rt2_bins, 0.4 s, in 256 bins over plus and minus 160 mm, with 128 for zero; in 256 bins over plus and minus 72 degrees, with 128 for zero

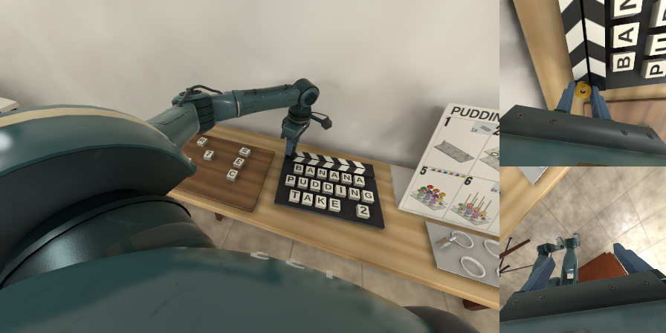R 307 -300 246, 0 1 -100, 0 -100 -1, 110. L 554 314 44, 0 2 -100, -99 -14 0, 29. Base. Head 45 47. Camera 85 56 509, 48 48 -74, 70 -71 0

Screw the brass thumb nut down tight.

0 128 128 128 128 128 128 0 128 128 128 127 128 49 213 128 128 128 128 128
